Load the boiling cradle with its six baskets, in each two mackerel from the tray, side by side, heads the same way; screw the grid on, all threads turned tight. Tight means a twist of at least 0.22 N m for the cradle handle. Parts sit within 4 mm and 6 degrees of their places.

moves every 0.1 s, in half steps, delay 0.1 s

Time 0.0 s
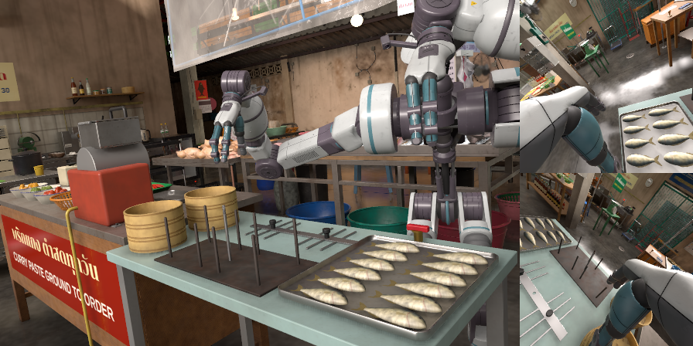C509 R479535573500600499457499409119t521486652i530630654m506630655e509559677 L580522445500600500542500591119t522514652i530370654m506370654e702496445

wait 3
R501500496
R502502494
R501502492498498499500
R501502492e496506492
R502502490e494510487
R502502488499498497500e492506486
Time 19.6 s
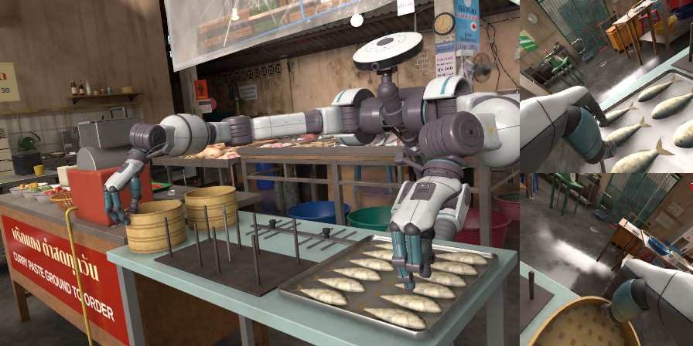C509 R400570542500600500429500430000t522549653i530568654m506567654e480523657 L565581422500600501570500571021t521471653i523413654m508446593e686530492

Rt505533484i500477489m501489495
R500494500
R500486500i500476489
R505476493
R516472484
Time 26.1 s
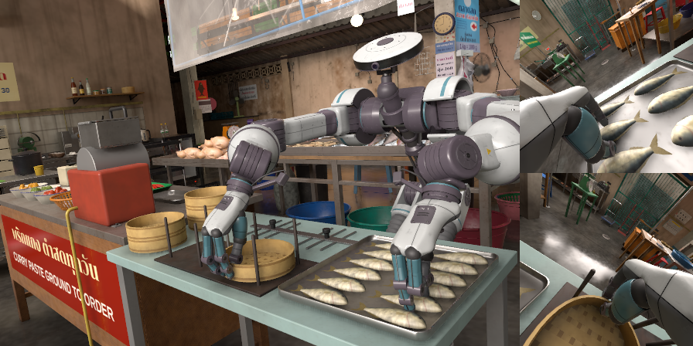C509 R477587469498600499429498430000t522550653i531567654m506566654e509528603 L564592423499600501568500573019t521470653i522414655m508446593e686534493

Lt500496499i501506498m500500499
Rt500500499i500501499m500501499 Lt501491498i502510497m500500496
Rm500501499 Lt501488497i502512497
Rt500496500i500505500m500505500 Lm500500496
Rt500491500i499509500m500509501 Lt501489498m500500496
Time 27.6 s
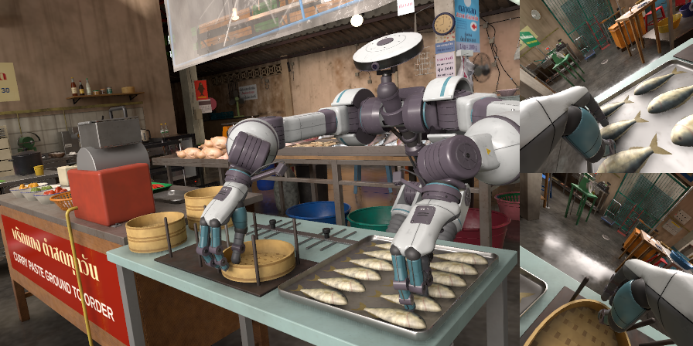C509 R477580469498600499429498430018t522539653i530577654m506577654e509524604 L564591423499600501568500573016t522467653i523417654m508445580e686534493

R483398545e464444545 L475434520e489474499
R476406566e454454561 L455428537497502500500e472478494
R471422581e445460578 L433430550e463474496
R465440593e441468589 L420438560497502500500e449474495
R462454601e442478597 L417448563e446476498
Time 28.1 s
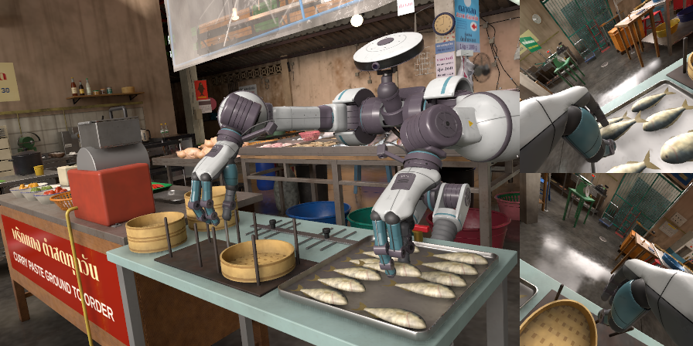C509 R473557482498600498429497430018t522539653i530577654m506577654e499512617 L556576429499600500569501573016t522468653i523417654m508445580e681528492

R461468607e444486603 L414452565497502500500e439480498
R461480610e450492606 L412456567e436482501
R461490613502500496500e454498608 L412460570498502501500e432482502
R461498613e460502608 L412466570498500501500e431482505
R459506614e466508610 L411472568497500500500e428484507
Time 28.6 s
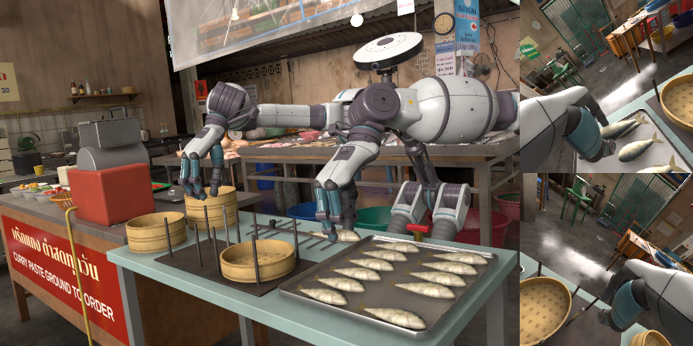C509 R464549508498600498429497430018t522538653i530577654m506577654e486508643 L535564446499600498569502572016t522468653i523417654m508445580e666522492

R461508613e469510611 L409476569497502500500e421486511
R461512613e477512607 L408484571497502500500e421490514
R462516611e481512606 L409496572497502503500e422494515
R462518611e487514607 L408510571e422498518
R462518611503500497500e491516603 L417534566496502501500
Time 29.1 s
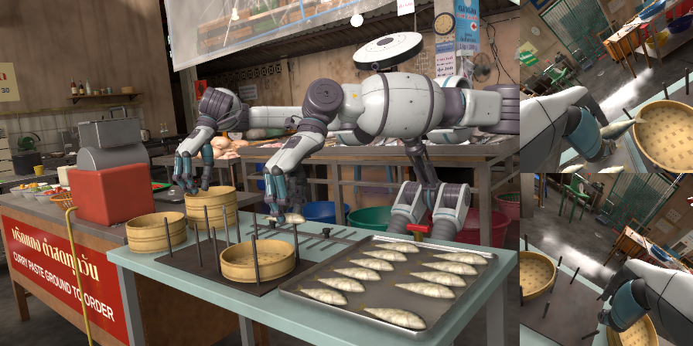C509 R454551537499600499429498430018t522539653i530577654m506577654e478510671 L512559463498600496570504571016t522468653i523417654m508445580e646519494

R461518610e497514603 L428558554
R461518610e501514602 L449574539
R461516610e507514606 L471574521498500501500
R466518603e509514593 L488560510
R470512589e512508581 L495534504
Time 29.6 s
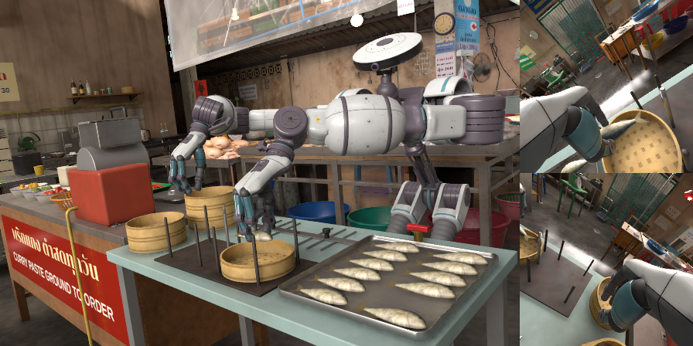C509 R444556565500600500429500430018t522538653i530577654m506577654e478514698 L496573476498600494571505571016t522468653i523417654m508445580e632525498

R478512567500500497500 L500518503
R484510544 L502508499
R492508522 L500506500
R496504508
R498500501
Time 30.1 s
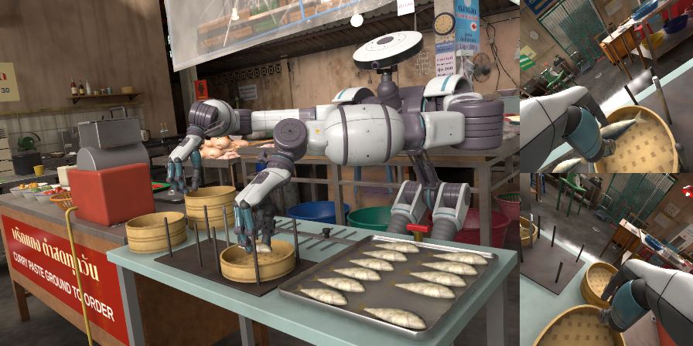C509 R439559581501600499429500430018t522538653i530577654m506577654e480516712 L495578476498600494571506571016t522468653i523417654m508445580e632527499

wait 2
R500500500
hold
L500502500
L498510501
L498522501498496501500
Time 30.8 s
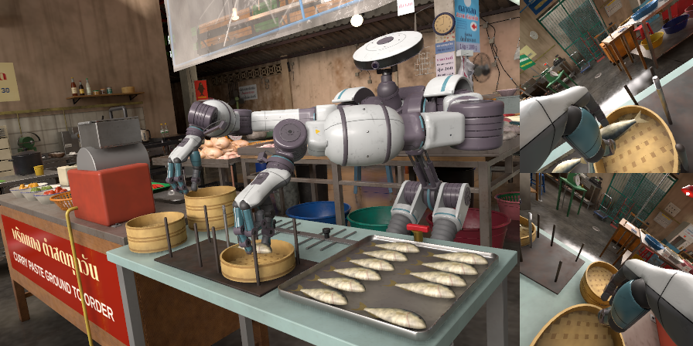C509 R439559581501600500429500430018t522538653i530577654m506577654e480517712 L495578476498600494571506571016t522468653i523417654m508445580e632527499

L497538503t502490498i501510498m500499499
L497544503500496500500
L498538501
L500524500500498500500
L502512499
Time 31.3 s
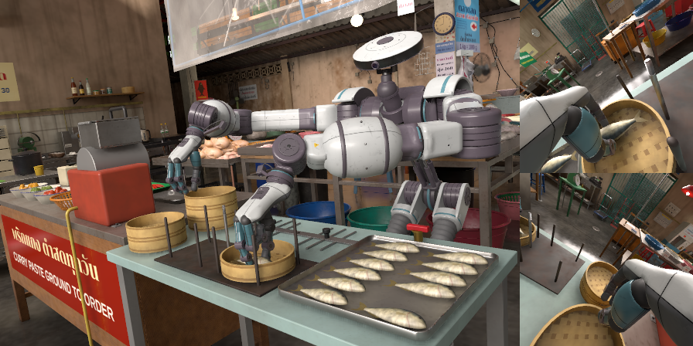C509 R439559581501600500429500430018t522538653i530577654m506577654e480517712 L495587477498600494569506572017t522468653i523417654m508444579e631531499

L500504500
hold
hold
hold
L502500499500502500500
L502500499500504500500
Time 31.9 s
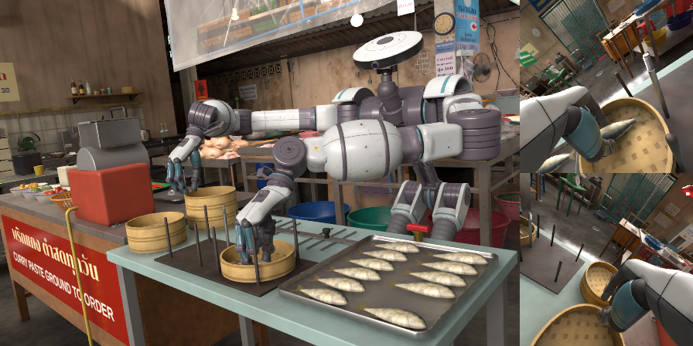C509 R439559581501600500429500430018t522538653i530577654m506577654e480517712 L495588477497600493569507573017t522468653i523417654m508444579e631532499

hold
L500500500500502500500
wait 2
Lt500495499i500505499
Lt500499500i500501500
Lt500501500i500499500
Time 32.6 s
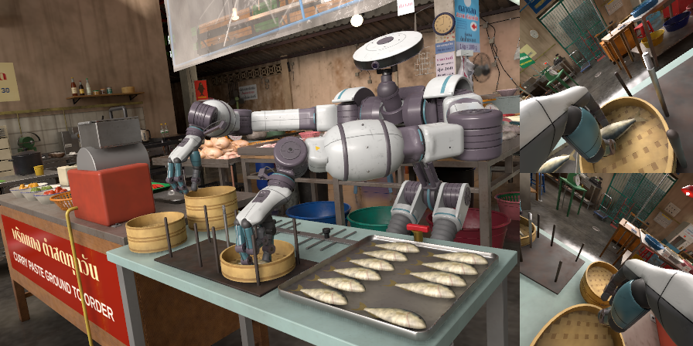C509 R439559581501600500429500430018t522538653i530577654m506577654e480517712 L495588477497600493570507571017t522468653i523417655m508444579e631532499

hold
Lt500501500i500499500
Lm500500501
L500492500i500498500m500501506
L500480500m500502509
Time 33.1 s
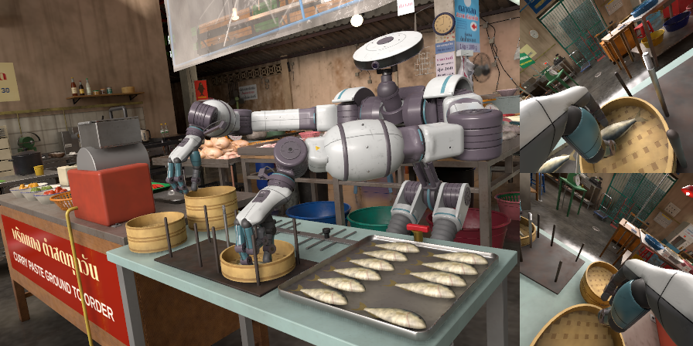C509 R439559581501600500429500430018t522538653i530577654m506577654e480517712 L495588477497600493570507571020t522470653i523415655m508444580e631532499

L500460500t500501500m500502509
L502442499t499501500
L509422495m500501504e508460494
L520406489503500500500m500500503e518452490
L538402480e531452487
